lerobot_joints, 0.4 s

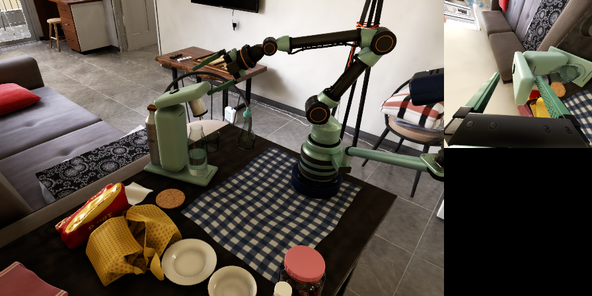R joints 13 -37 137 20 -90, 398 -90 369, 84 -19 -51, -49 11 -86, 80. Camera 391 881 743, -5 -83 -55, -100 5 0
{"j1.pos": 12.7, "j2.pos": -36.7, "j3.pos": 136.9, "j4.pos": 20.2, "j5.pos": -90.0, "grip.pos": 100}

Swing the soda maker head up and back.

{"j1.pos": 13.5, "j2.pos": -30.5, "j3.pos": 123.0, "j4.pos": 27.4, "j5.pos": -89.9, "grip.pos": 100}
